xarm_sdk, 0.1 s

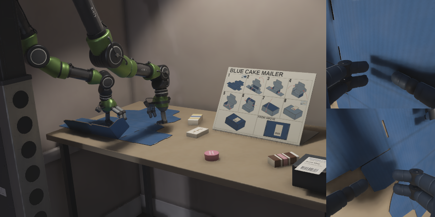R 542 -153 826, 12 48 -87, 28 82 49, 34, tips 0 -26 130, 12 25 131, -12 25 131. L 482 26 793, 7 -48 -87, 5 88 -48, 32, tips 0 24 127, 12 -25 130, -12 -25 130. Base. Camera -941 -1448 1423, 74 62 -26, 62 -78 -7
right.set_servo_cartesian([541.8, -153.1, 826.3, 150.5, -2.2, 162.3])
right.set_gripper_position(231)
right.move_thumb(0.0, -26.3, 129.9)
right.move_index(11.5, 25.0, 130.7)
right.move_middle(-11.5, 25.0, 130.7)
left.set_servo_cartesian([481.8, 25.8, 792.9, -151.4, 4.7, 179.6])
left.set_gripper_position(214)
left.move_thumb(0.0, 23.9, 127.3)
left.move_index(11.5, -24.9, 130.5)
left.move_middle(-11.5, -24.9, 130.5)
base.move(0.0, 0.0, 0.0)

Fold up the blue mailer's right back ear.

right.set_servo_cartesian([567.6, -155.9, 804.2, 148.3, -0.1, 162.1])
right.set_gripper_position(228)
right.move_thumb(0.0, -26.1, 129.5)
right.move_index(11.5, 24.7, 130.8)
right.move_middle(-11.5, 24.7, 130.8)
left.set_servo_cartesian([476.5, 25.5, 779.2, -150.3, 4.3, 179.5])
left.set_gripper_position(377)
left.move_thumb(0.0, 48.3, 135.3)
left.move_index(11.5, -24.6, 130.6)
left.move_middle(-11.5, -24.6, 130.6)
base.move(0.1, 0.1, 0.0)
